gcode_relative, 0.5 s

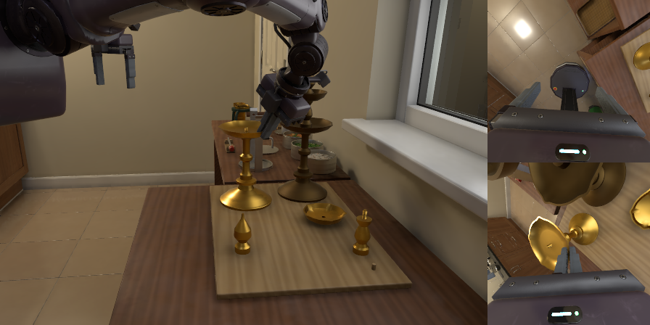R 422 -387 201, 18 54 -82, -21 -80 -57, 4. L 373 42 285, 0 0 -100, 0 -100 0, 110. Base. Camera -330 -824 409, 80 52 -31, 55 -84 1

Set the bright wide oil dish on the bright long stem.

T1 G91 G1 X-0.6 Y0.1 Z-0.5 A-0.7 B-0.1 C0.0 S19.1
